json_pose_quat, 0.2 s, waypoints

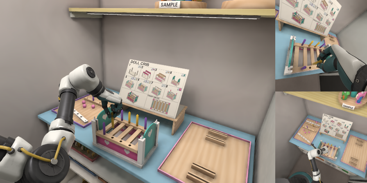R 446 -493 207, 2 -1 -100, 57 -82 2, 4, tips 14 37 125, 24 56 125, 7 55 125, -10 41 61, -22 40 55. Base. Camera -184 -667 601, 91 9 -40, 12 -99 3
{"arm": {"position": [0.446, -0.493, 0.207], "rotation": [0.007, 0.954, 0.299, 0.007], "gripper": 0.004, "thumb": [0.014, 0.037, 0.125], "index": [0.024, 0.056, 0.125], "middle": [0.007, 0.055, 0.125], "ring": [-0.010, 0.041, 0.061], "little": [-0.022, 0.040, 0.055]}, "base": [0.000, 0.000, 0.000]}

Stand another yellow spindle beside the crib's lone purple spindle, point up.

{"arm": {"position": [0.438, -0.493, 0.182], "rotation": [0.000, 0.956, 0.293, 0.003], "gripper": 0.000, "thumb": [0.015, 0.042, 0.123], "index": [0.023, 0.053, 0.125], "middle": [0.007, 0.053, 0.124], "little": [-0.021, 0.040, 0.055]}}
